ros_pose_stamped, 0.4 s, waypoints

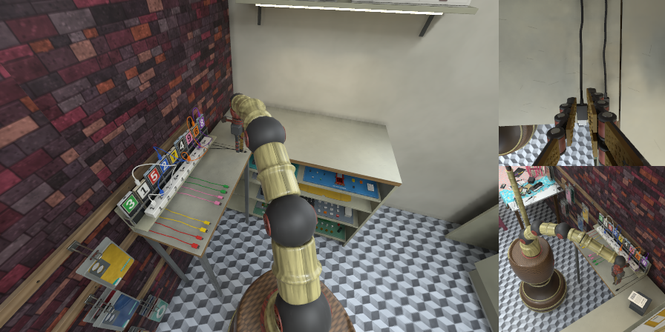R 763 -270 61, 4 2 -100, 61 -79 1, 15. Base. Camera 49 142 766, 58 -39 -72, -56 -83 0
pose: {position: {x: 0.7625, y: -0.2702, z: 0.0613}, orientation: {x: -0.946, y: -0.322, z: -0.021, w: 0.002}}
gripper: {position: 0.0148}
base: {forward: 0.0000, left: 0.0000, turn_left: 0.000}

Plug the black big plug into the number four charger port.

pose: {position: {x: 0.7465, y: -0.1891, z: 0.0976}, orientation: {x: -0.924, y: -0.318, z: -0.203, w: 0.067}}
gripper: {position: 0.0003}
base: {forward: 0.0000, left: 0.0001, turn_left: 0.000}
